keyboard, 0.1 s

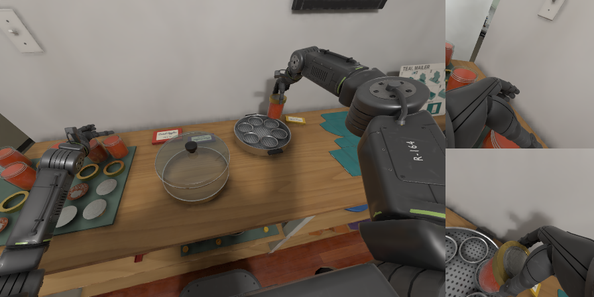R 252 317 646, 0 100 0, -3 0 100, 69, tips 12 -2 105, 20 80 107, 4 79 106, -9 36 47, -18 35 43. L -474 360 461, 33 30 90, 94 0 -35, 81, tips 12 11 103, 18 -89 104, 3 -90 106, -11 -90 102, -24 -88 86. Base. Head -11 45. Camera 1281, 0 71 70, 100 0 0

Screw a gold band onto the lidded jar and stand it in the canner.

R> d2 f9 w4 e3 x15
